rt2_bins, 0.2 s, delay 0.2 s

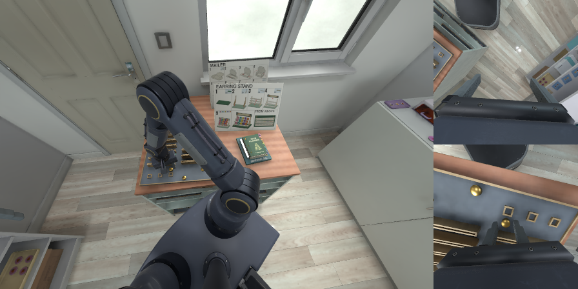R 436 -115 35, 0 0 -100, 38 93 0, 34. L 471 359 300, 0 0 -100, 0 100 0, 110. Base. Head -46 56. Camera 23 -50 756, 39 -40 -83, -72 -69 0

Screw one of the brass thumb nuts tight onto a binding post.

0 128 128 127 128 128 128 177 128 128 128 128 128 128 0 128 128 128 128 128
